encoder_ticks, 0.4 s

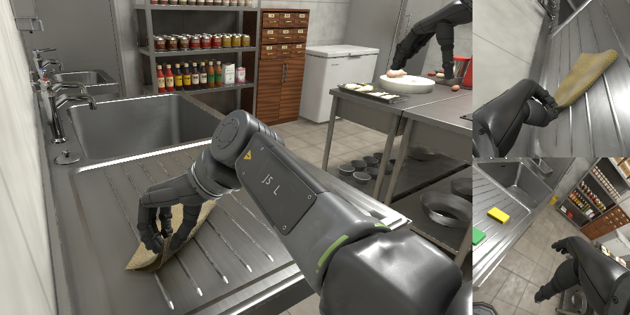R joints 127 17 -81 99 -93 98 -99, 437 9 1167, 0 0 -100, 100 0 0, 96, tips 15 -12 123, 21 106 124, 4 106 125, -13 107 122, -28 104 102. L joints -43 89 50 101 53 -68 42, 446 597 941, -3 23 -97, -88 -47 -8, 1, tips 15 -37 124, 21 -53 126, 4 -54 125, -13 -48 121, -27 -50 109. Torso joints 241. Camera 66 716 1281, 76 -48 -44, -53 -85 2
3498,2246,1124,3174,987,3163,922,96,15,-12,123,21,106,124,4,106,125,-13,107,122,-28,104,102,1561,3065,2619,3201,2655,1275,2526,1,15,-37,124,21,-53,126,4,-54,125,-13,-48,121,-27,-50,109,241

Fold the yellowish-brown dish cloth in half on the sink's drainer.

3498,2246,1124,3174,987,3163,922,96,15,-12,123,21,106,124,4,106,125,-13,107,122,-28,104,102,1572,2956,2613,3295,2575,1263,2717,0,15,-39,124,21,-53,125,4,-54,125,-13,-48,121,-27,-50,109,241
